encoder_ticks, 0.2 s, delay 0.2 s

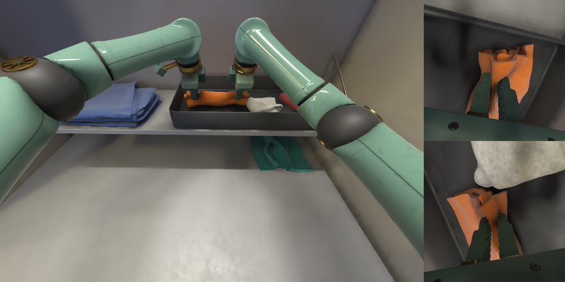R joints 90 7 -53 58 86 -119 -12, 677 -96 321, 42 0 -91, -91 1 -42, 11. L joints 108 7 -92 53 109 -93 -16, 678 64 321, 42 -1 -91, 91 0 42, 12. Torso joints 340. Base. Head 0 43. Camera 148 0 581, 73 0 -68, 0 -100 0
3069,2125,1446,2704,3029,695,1915,11,3272,2132,997,2653,3291,992,1871,12,340,0,0,2048,2049,2538

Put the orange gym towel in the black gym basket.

3078,2115,1453,2684,3121,607,1963,8,3273,2121,1009,2626,3374,913,1880,6,340,0,0,2048,2049,2538
